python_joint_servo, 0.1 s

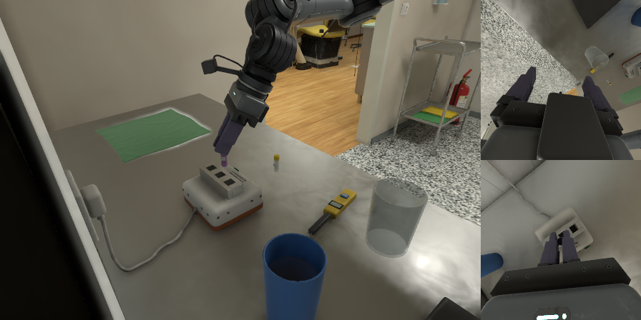R joints 34 57 -31 84 -62 -42 -72, 587 -496 154, 46 -20 -87, -41 -91 0, 13. L joints 114 20 -98 127 -66 16 -122, 323 1 335, -2 -17 -98, 62 -78 12, 94. Torso joints 674. Base. Camera 862 -25 441, -48 -71 -51, -81 58 -5
right.servo_j([0.599, 0.987, -0.542, 1.460, -1.089, -0.736, -1.252])
right.gripper.move(0.013)
left.servo_j([1.998, 0.356, -1.719, 2.216, -1.151, 0.287, -2.124])
left.gripper.move(0.094)
torso.move(0.674)
base.move(0.000, 0.000, 0.000)

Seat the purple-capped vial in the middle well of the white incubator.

right.servo_j([0.608, 0.969, -0.562, 1.406, -1.037, -0.728, -1.309])
right.gripper.move(0.010)
